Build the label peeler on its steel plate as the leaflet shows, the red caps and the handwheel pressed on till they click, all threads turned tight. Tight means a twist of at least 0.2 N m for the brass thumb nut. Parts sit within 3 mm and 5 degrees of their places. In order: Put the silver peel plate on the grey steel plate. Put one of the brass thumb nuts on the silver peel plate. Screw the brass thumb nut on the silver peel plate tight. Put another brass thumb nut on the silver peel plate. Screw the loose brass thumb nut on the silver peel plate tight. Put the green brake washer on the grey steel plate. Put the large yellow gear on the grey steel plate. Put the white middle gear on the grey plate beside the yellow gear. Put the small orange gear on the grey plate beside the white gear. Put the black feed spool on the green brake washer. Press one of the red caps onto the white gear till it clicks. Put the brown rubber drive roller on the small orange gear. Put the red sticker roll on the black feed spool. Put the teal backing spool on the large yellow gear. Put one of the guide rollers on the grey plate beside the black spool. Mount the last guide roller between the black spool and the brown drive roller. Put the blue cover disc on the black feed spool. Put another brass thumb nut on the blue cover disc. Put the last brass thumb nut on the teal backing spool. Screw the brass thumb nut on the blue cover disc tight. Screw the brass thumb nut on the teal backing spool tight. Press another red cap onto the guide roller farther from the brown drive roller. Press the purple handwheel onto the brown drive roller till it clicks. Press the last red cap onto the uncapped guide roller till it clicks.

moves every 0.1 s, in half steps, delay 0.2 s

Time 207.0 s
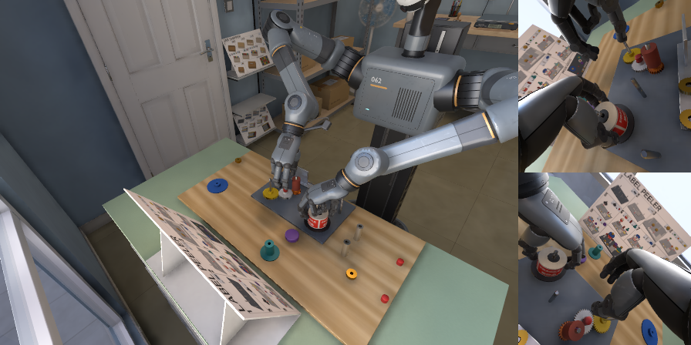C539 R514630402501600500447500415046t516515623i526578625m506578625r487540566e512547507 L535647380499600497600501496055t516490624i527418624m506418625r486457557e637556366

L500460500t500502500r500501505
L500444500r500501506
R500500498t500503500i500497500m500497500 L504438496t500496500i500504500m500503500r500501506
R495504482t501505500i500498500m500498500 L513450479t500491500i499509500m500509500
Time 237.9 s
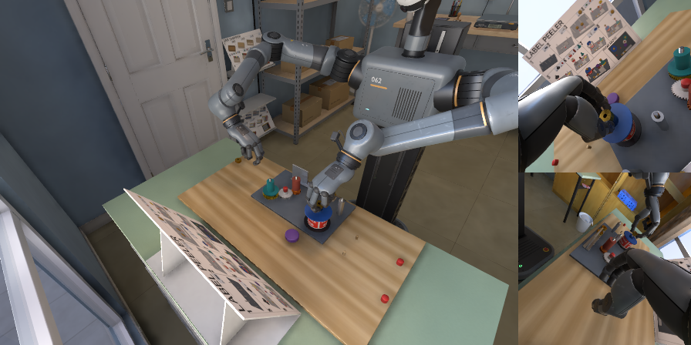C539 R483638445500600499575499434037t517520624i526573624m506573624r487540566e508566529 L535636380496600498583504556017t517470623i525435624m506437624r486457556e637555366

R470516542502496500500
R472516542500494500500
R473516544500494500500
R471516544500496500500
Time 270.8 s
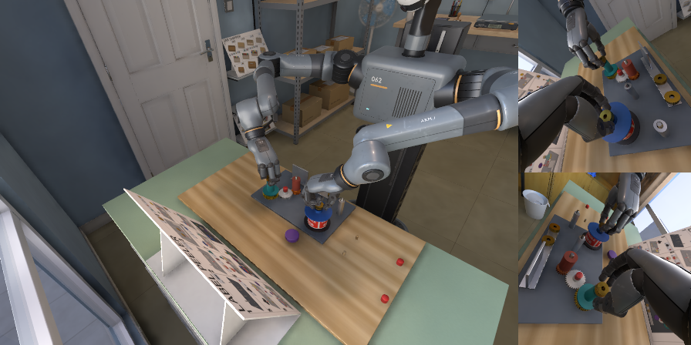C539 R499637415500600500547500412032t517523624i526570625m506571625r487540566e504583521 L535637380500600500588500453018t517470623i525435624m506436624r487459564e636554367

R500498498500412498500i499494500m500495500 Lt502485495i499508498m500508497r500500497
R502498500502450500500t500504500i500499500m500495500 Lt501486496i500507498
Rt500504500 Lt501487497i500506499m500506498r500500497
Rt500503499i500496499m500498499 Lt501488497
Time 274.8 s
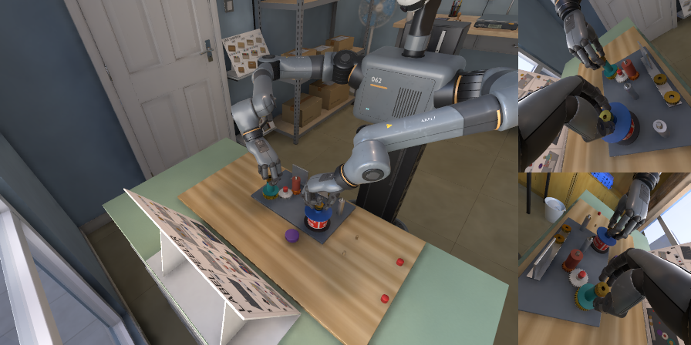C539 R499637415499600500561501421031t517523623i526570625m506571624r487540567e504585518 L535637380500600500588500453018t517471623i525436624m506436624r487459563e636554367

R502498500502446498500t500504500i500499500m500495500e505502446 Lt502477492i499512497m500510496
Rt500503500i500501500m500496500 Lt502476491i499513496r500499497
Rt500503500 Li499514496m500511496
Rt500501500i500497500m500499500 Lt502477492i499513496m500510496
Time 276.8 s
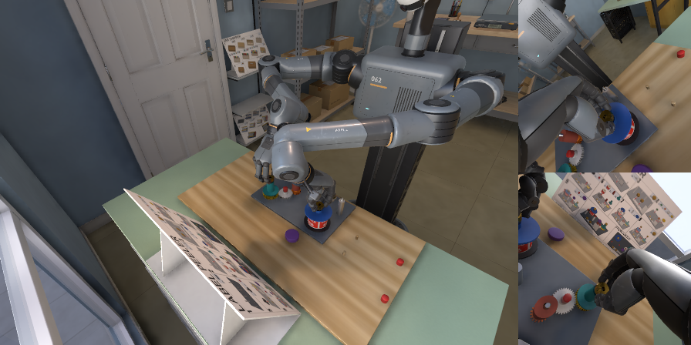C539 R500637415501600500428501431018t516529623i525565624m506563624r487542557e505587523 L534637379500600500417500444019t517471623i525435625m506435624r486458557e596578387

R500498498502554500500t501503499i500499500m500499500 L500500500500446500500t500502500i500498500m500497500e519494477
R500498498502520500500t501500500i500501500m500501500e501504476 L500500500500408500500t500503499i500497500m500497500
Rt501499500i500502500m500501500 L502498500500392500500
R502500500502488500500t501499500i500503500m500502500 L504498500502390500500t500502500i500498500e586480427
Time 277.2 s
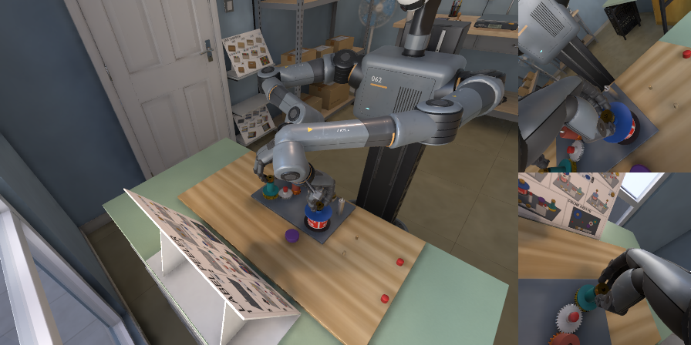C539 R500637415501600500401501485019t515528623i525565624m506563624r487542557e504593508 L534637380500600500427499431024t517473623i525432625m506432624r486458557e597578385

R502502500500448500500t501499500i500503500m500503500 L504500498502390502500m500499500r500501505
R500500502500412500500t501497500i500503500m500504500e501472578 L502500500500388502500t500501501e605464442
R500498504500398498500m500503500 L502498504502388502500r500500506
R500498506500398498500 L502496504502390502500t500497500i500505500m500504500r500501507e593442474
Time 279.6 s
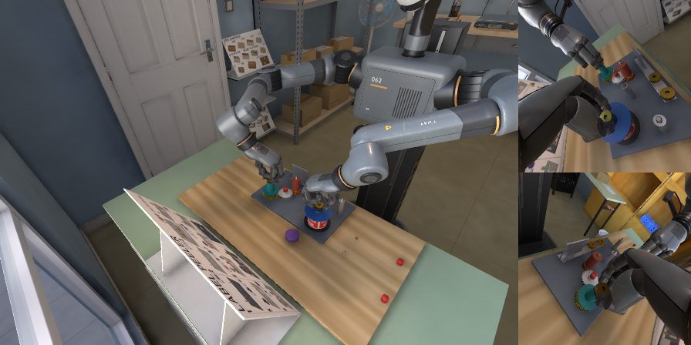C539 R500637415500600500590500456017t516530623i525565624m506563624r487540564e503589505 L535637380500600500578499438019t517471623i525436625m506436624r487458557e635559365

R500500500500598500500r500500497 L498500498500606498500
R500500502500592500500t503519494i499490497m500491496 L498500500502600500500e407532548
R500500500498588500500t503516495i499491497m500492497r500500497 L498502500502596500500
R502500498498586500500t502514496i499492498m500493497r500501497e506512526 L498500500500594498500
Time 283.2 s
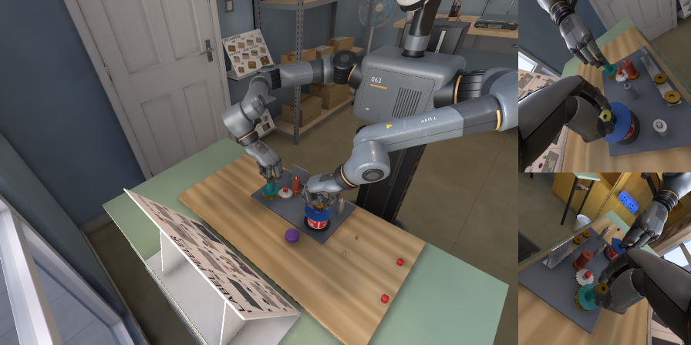C539 R500637415500600500577500437019t517529623i525565625m506564624r487540564e504591512 L535637380500600500588500453018t517470623i525436625m506436624r487459558e636554367

R500500500500590502500t502521494i499489497m500491497r500500497e508468572 L500500498500596500500t501484495i499510497r500498499
R500500500500590500500t503522493i499488497m500490496 L498500498502598500500t501483495i499511497m500506497
R500500500498588500500t503521494i499489497r500501497 L498500498502598498500t501484495e416544531
R500500500498588500500t503519494m500491497 L498500500500596498500
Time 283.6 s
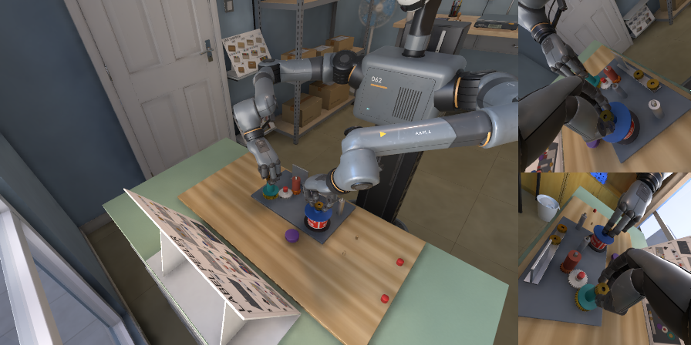C539 R500637415500600501540501408018t516529623i525564625m506563624r487540561e505587523 L535637380500600499555499416018t517470623i525435625m506436624r486458557e630566365

R500500498500590500500t503516495i499491497m500493497r500501498 L498500500500598498500m500507497
R500500498500598500500t503514496i499492498m500494498r500501498e497538488 L498500500500604498500e404522568
R500500498500602502500t503513497i499493498r500501499 L498500500498610500500
R500500498500604502500t503513497i500494498m500495498r500501499 L500500502498612500500
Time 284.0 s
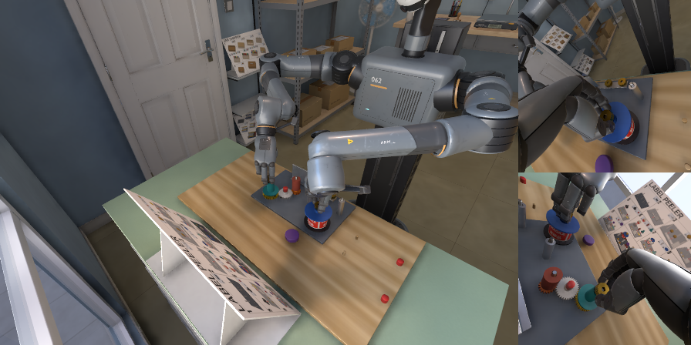C539 R500637415500600501475501403018t515529623i525564625m506563624r487541558e506585528 L535637379500600500486500401018t517470623i525435625m506435624r486457556e611575373

R500500498500604502500t503512497 L500500502498594498500t500490497i499507498m500504498e447506555
R500500498500604502500 L500500502498554498500t500498500i500501500m500501500
R500498498502588502500t503507498i500497499m500497499e499522418 L500500502498520498500t500501500i500499500m500499500
R500498498502550500500t501501500i500499500m500499500 Lt500501500i500498500m500498500
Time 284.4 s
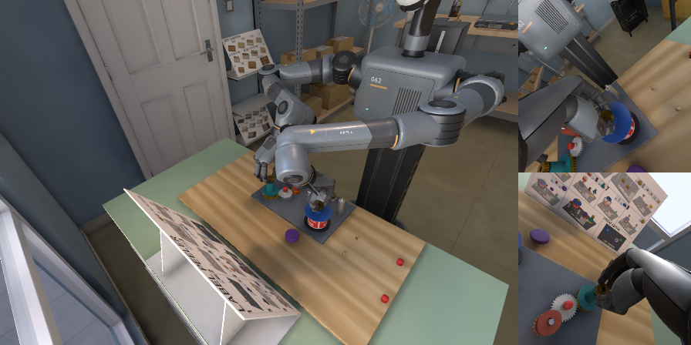C539 R500637415501600500415501448019t515528623i525564624m506564624r486543556e504595518 L534637380499600500421500438018t517470623i525435625m506436623r486457556e596578386

R500500500502518500500t501499500i500501500m500501500 L500500500500484500500t500501500i500497500m500497500
Rt501499500i500503500 L500500502500444500500t500502500i500497500m500497500
Rt501499500i500503500m500502499 L502500500500410500500t500504500i500496500m500496500e543492449
R502500500t501498500i500503500m500502500 L504500498500396500500m500498500
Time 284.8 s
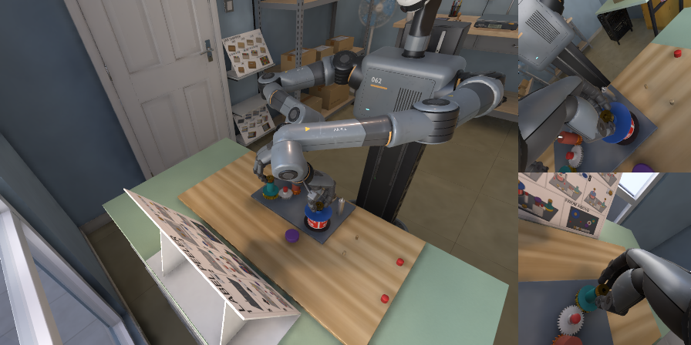C539 R500637414501600500401501487021t514527624i525564624m506565625r486543556e504598507 L534637380500600500419500441023t518472623i525433625m506433624r486457556e596578387

R502500500500484500500t501496500i500505500m500505500r500499503 L504498498500394502500i500497500r500501502e584478427
R502500502500446500500t502496500r500499505 L502498500502394502500i500499500r500502505
R500498504500414500500t502506500i500496500m500495500r500498510 L502496502502394502500t499495500i499507499m500503501r500503510e599464444
R500498504500402500500t501507500i500496500m500495500 L502498504502394502500
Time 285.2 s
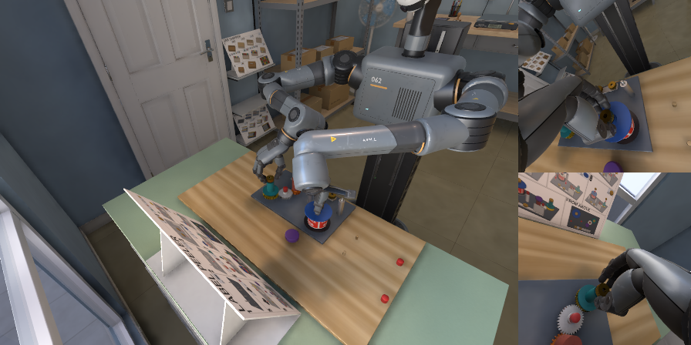C539 R500637414501600500402501483027t515524624i525568624m506568625r486542557e504598508 L534638379500600499478499403030t517476623i526429625m506430624r486457556e609575374

R500498504496414502500m500495500 L502498504502410502500m500504500r500501506
R502500502488452509500t500499500i500496500m500499500 L502498500502450502500t500499500i500499500m500505500
R504500500486486509500t501511497i500494499m500494498 Lt502489497i500505499m500505498r500500499
R502502500492498504500t503527490i499487496m500487494r500500497 L500502500t503475491i499513496m500511495r500500497
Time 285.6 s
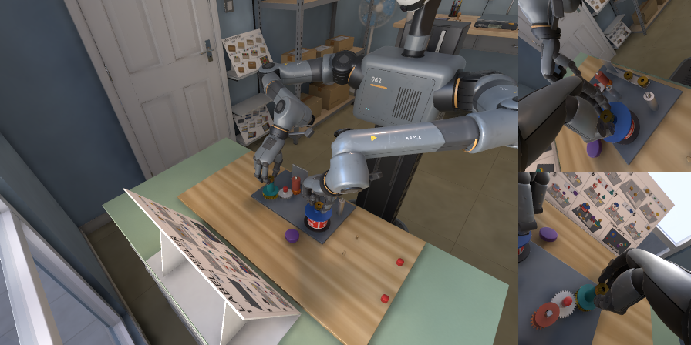C539 R500637415499600500432500427022t517528624i525566625m506565625r487540566e505592524 L535637380501600499550499413022t516473624i525434625m506433625r487460566e628568365

Rt505540481i498481492m500480490
Rt505539481 Lm500509496r500500497
Ri498481493m500481491r500500497 Lt503480493i499511497m500507497r500500497
R500500500500506500500r500500497 L500500500500516500500t503482494i499510497e484502505
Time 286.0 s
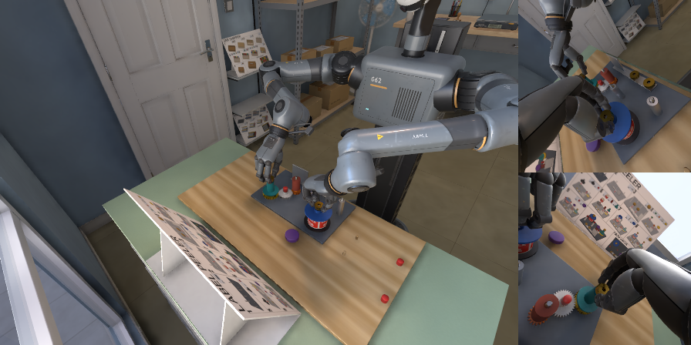C539 R500637415495600494437492423017t516530623i525564624m506564624r487540564e506593528 L535637380500600500556500417018t516470623i525435624m506436623r487460564e630567364

R502500500500522500500m500480491 L500500500500556500500t503483495m500506498r500500497
R502500500500534500500m500480490r500500497 L498500500500590498500t502484495i499509497r500500497e418540529
R500500498500538500500 L500500500500604498500
R500500500500540502500 L500500502498606500500t501482494i499511497m500507497r500499498e403528556
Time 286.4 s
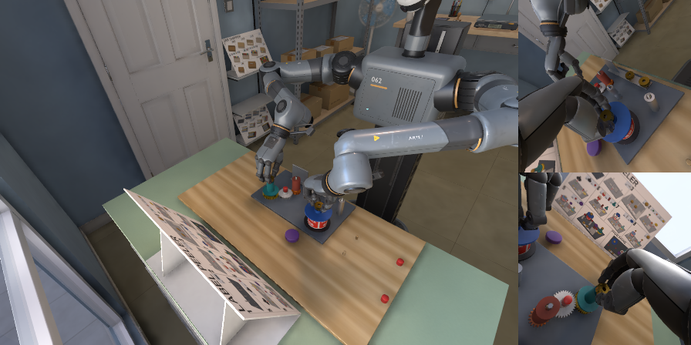C539 R500637415494600494431492428017t515531623i525564624m506564625r487540561e506594526 L535637380500600500539500408018t517470623i525435624m506436624r487460561e625569366

R500500500500540502500t511538482m500478489r500501498 L500500502498604500500t501480493i499513496m500508496r500499498
R500500500500540500500e497512456 L500500502498606498500t501478492m500509496
R500500500500540500500 L502500502498606498500r500499499
R500500500500540500500t512538482r500501499 L502498500498590498500t500487496i499508498m500505499e453506551
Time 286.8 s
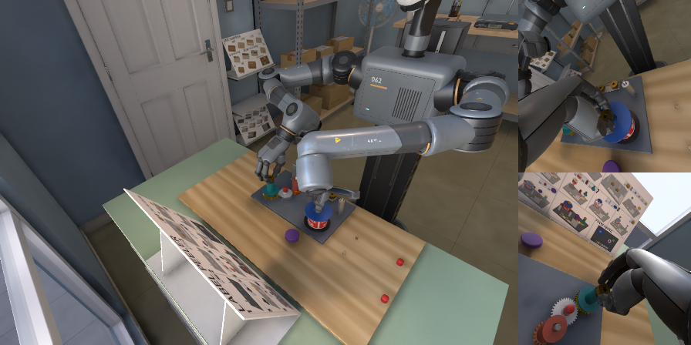C539 R500637415493600496414492450016t512531622i525563624m506565625r487541559e505598518 L534637379499600500464500407018t518470623i525434624m506436623r487459558e606576377

R500500500500540500500 L502498500498552498500t499498499i500501500m500500501r500500501
R500500500502534500500 Lt497501500i500499500m500498500
Lt496501500i500499500m500497500
R500500502500506502500t513538481r500501499 Lt497501500i500498500m500497499
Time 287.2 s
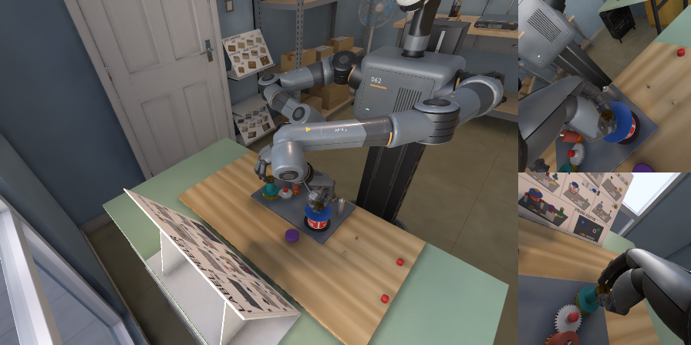C539 R500638414492600498403492477017t512531623i525563624m506565625r487542557e505601509 L534637380499600501417500444018t522470623i525434625m506438623r487458557e596578387

Lt499502500i500497500m500498500
R500500502500502500500 L500500502500486500500t499502500m500497500
Rt515538481 L502500500500448500500t499502500m500499500e519494477
L502500498500416500500
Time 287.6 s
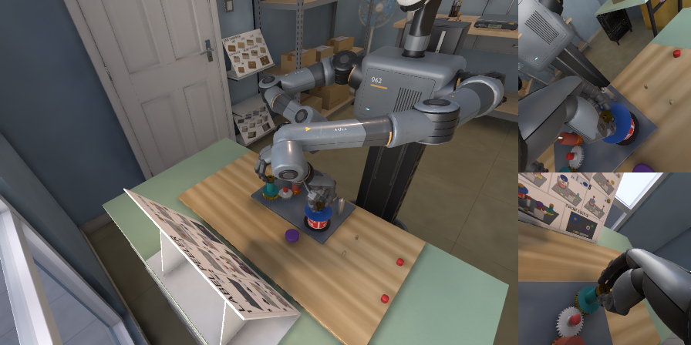C539 R500638414492600499402491484017t512531622i525562624m506565625r486543556e505601507 L534637380500600500417500445024t519473623i525432625m506433623r487459558e596578387

L502498498500404500500r500501501
L502498500500402500500t499496500i500504500m500502501r500501509e578482435
L502498500500402502500i500505500m500503501
L502498502506416502500m500503501e579480449
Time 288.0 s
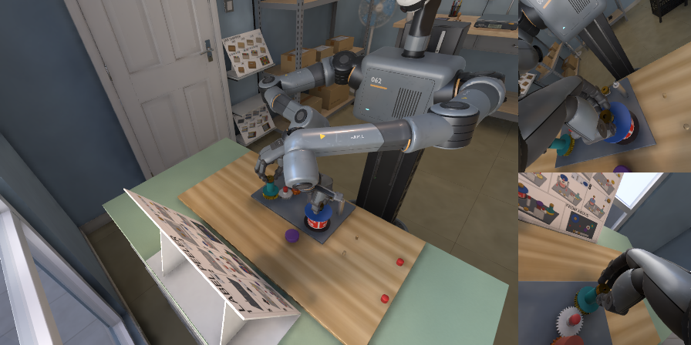C539 R500638414492600499402492484017t514530623i525563624m506565625r486543556e505601507 L534638379500600499455499411027t518475623i526431625m506432623r487459558e603577379

Rt505536482 L504498500516452501500t499497500i500499500m500499500
L502500496518484503500t500497499i500502499m500502499
L502500498t502481494i499510497m500510496r500500498
Rt504536483m500477488 Lt504469487i498519494m500518492r500500497
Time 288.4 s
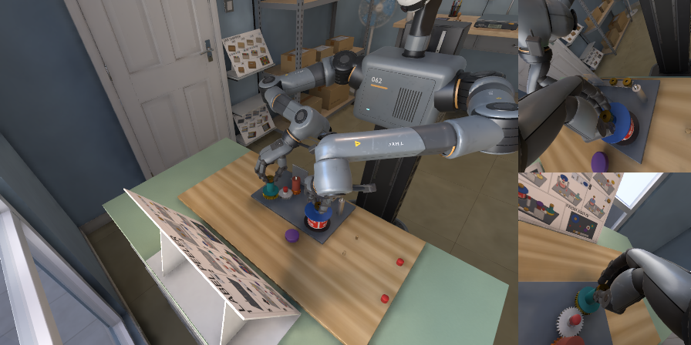C539 R500638414492600499402492484015t521532622i525562624m506565625r486543556e505601507 L535637379500600504510504401022t517472623i525434625m506433625r487460567e617574369

Lt505463482i498521492m500521490
Lr500500497
Rt503536483 Lt506464483r500500497
Lm500521491
L498496502r500500497
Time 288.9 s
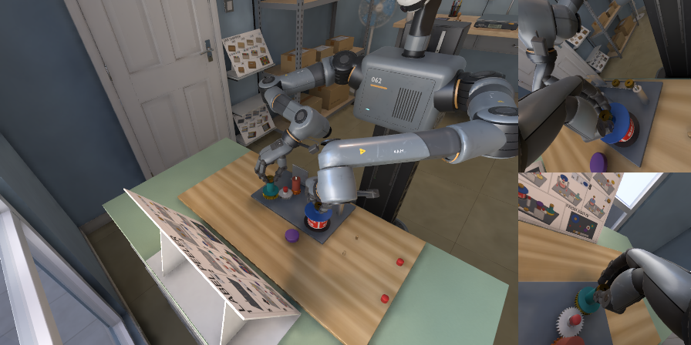C539 R500638414492600499402492484015t521532623i525562624m506565625r486543556e505601507 L535638379499600508511508401017t516468622i525436624m506434624r487460564e618575368

L498496504
hold
Rt502536482 Lt506464482m500520490r500499497
hold
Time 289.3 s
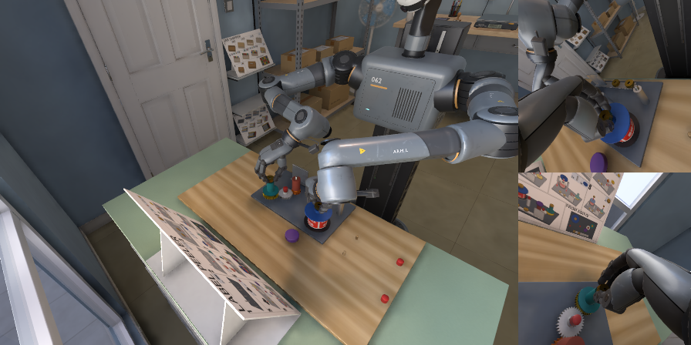C539 R500638414492600499402492485015t520532623i525562624m506565625r486543556e505601506 L535638379499600508511508401017t517469623i525436624m506435625r487460560e618575368

Rt502531486i499486494m500480490 L498496502502502500500
R500500504500502500500t501514496i500494498m500491497 L498496502502514500500
Rt501500500i500501500m500499500 L498496502500528500500r500499499
R500500504500502500500t501499500i500501500m500501500 L498496504500536500500
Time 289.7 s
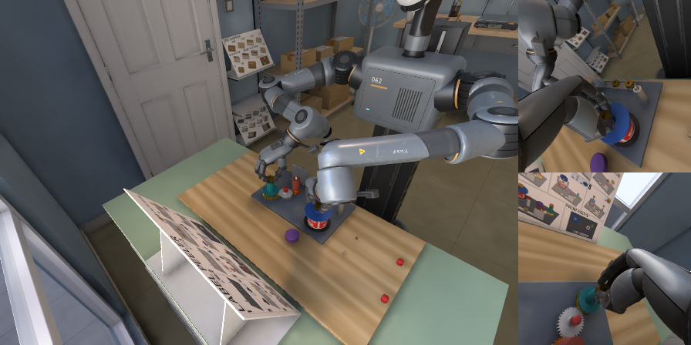C539 R500638414492600499401492485015t519532623i525562624m506565625r486543556e505601506 L535638379499600509509509401016t518468622i525436624m506434625r487459557e618575368

Rt501499500i500502500m500501500 L498496504500540500500
Rt500499500i500502500m500502500 L500496504500540500500
Rt500496500i500504500m500504500r500500501 L500496504500540498500e454502541
R500498502500500492500t498493500i501507500m500506499r500499505 L502496502500540498500t500464483i498521493m500517492
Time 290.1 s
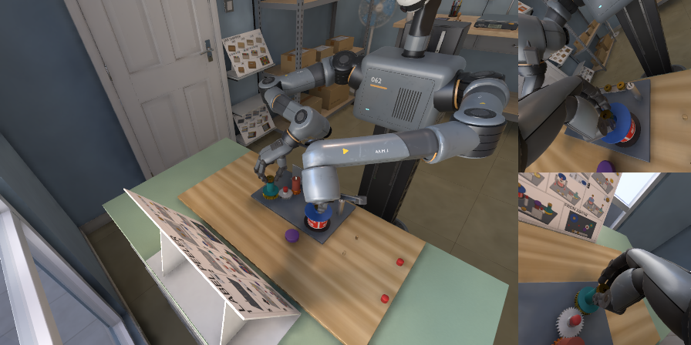C539 R500638414492600499401492486020t520529623i525564624m506567625r486543556e505602506 L534638379501600509483509402016t521468623i525435624m506437624r486458557e610578373

R496498502501498484500t497492500i501508500m500503499 L502496502500540500500
R496496502503466486500t497496500i500504500r500499505 L504496500500540500500
R502496500502426494500t498502500i500499500m500498500r500498507e496472568 L504496500500540500500t496465482i498522491m500515492
R504496502500406498500t499506500i500496500m500495500 L504496502498528498500
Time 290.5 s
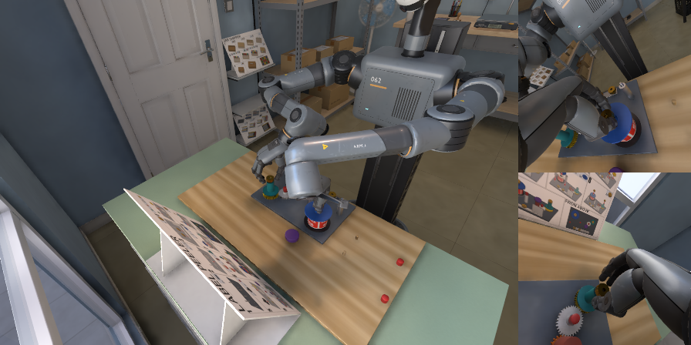C539 R499638415499600500402499483033t518522623i526572624m506572624r487542560e505601507 L534638379504600508456509411015t524468623i525434625m506438624r486458557e600579381

R504498504498404500500 L504496502498514498500
R504498502492434506500t500504500i500497500m500495500 L506496500500506500500t494465483
R504498502487472511500t500499500i500497500m500495500 L506496500
R504498502488494509500i500497500m500495500
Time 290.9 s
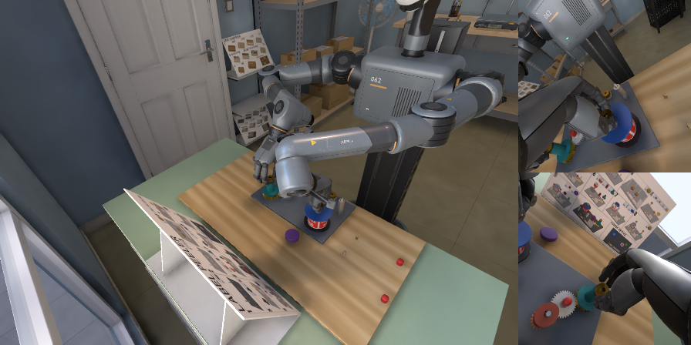C539 R499638415500600500432500427026t517526624i526569624m506567624r487540567e505596522 L534638380505600507443509418015t524468623i525435625m506438624r486458557e595580388

Ri500497500m500495500 Lt493465482i498521492
Ri500497500m500495500
R502498502i500497501m500500499 L504496500
Ri500497500m500501499 Lt492465482
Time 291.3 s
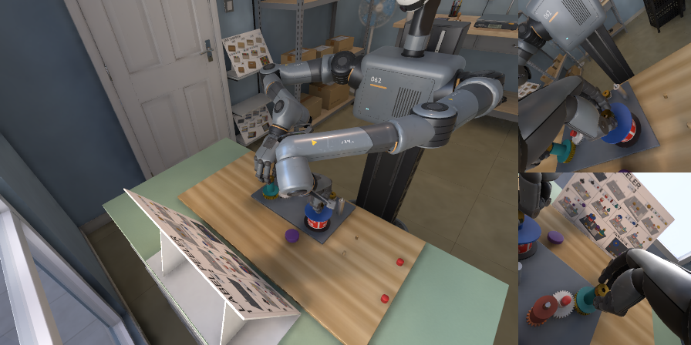C539 R499638415495600494437492423023t517525624i525565624m506563625r487540567e506595527 L534638380505600507443509418015t524468623i525435625m506438624r486458557e595580387

Ri500496500
R504500502498512500500t500506499i500497499m500496499
R504500502498526502500t501519495i499491497m500490497r500500498
R504500502500532502500t503529490i499486495m500485494r500500497
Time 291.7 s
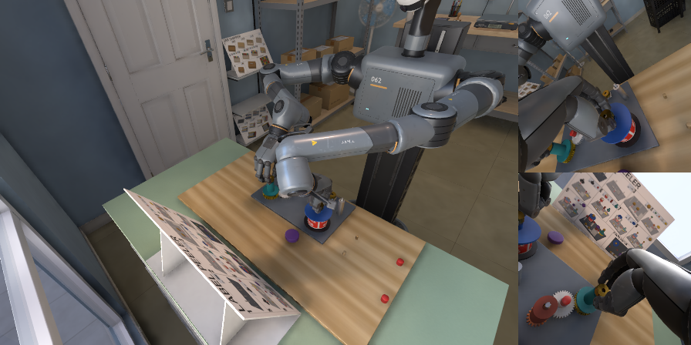C539 R499637415495600494436492424023t517525624i525563625m506564624r487540567e506595527 L534638379505600507443509418016t521468623i525435625m506437624r486458557e595580388

R502498500502534500500t505534486i499482493m500482491e494508468
R502498500500536500500t507536484i498481492m500480490r500500497 Lt494465483
R502498500500536500500t508538483i498480492m500478489r500500497
R500498502500524500500
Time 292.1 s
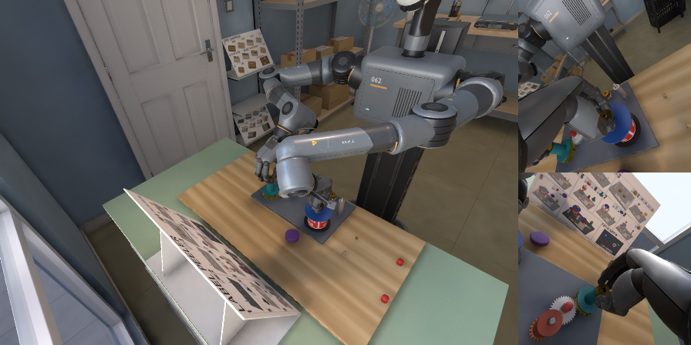C539 R500638414493600495420492441018t514528623i525562624m506563625r487540564e506598522 L534638379505600507443509418016t520468623i525435625m506437624r486458557e595580388

Ri499482493r500500497
hold
hold
R500498504500502500500t506524492i499489496m500486494 L504496502500506500500t497478492i499513496m500511496
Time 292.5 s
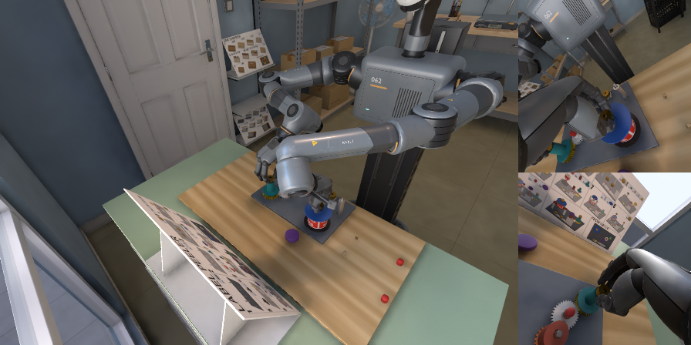C539 R500638414493600496412492453017t513529623i525561624m506563625r487540561e505600518 L534638379505600507443509418016t518469623i525435625m506436624r486458557e595580388

Rt501504499i500498499m500497499r500500501 Lt499496499i500502499m500502499
R500498504500502500500t500499500i500501500m500501500 Lt500501500i500499500m500499500
Rt500499500i500501500m500501500 L502498502t500501500i500499500m500498500
Rt500499500i500501500m500502500 Lt499501500i500498500m500498500
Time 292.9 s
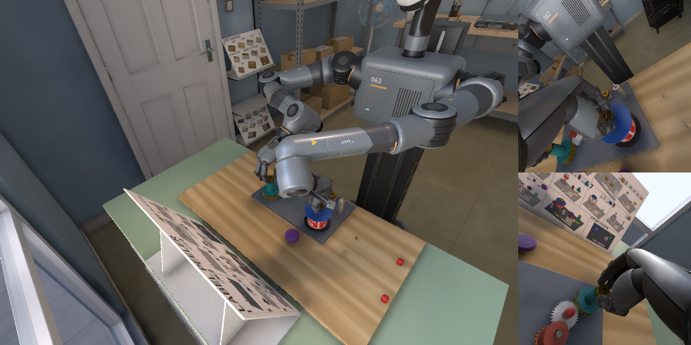C539 R500638414493600496412492454019t513527623i525562624m506564625r487540560e505600517 L534637379505600507442509419019t519470623i525434625m506436624r486458557e595580388

Rt500498500i500501500m500502500 L500498502498502502500t499501499i500497500m500498499
Rt501495500i501506500m500506500r500500502 L500498502492502506500t499506500i500495500m500495500r500501503
R502496500t502496500i501507499r500500504 L502498504486494509500t498506500i500497500m500495500r500501505
R502480500t503498501i501506500m500503500r500500505 L504498504488458507500i500499500r500501505e553472445
